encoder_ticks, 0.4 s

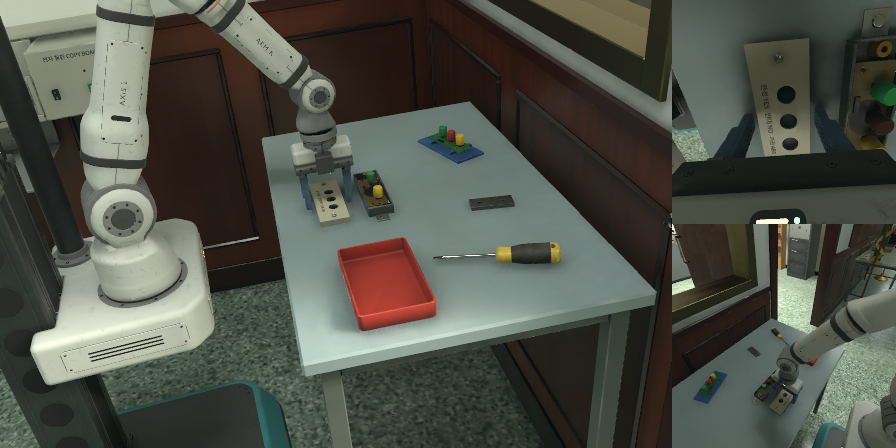R joints -10 13 130 0 36 105, 437 64 774, 1 0 -100, 100 -8 1, 70. Torso joints 320. Base. Camera 240 -1089 1414, 15 84 -51, 96 -24 -12
1938,2198,3526,2044,2462,3238,70,320,0,0,2048

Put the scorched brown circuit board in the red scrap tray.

1939,2157,3498,2045,2532,3236,70,320,0,0,2048
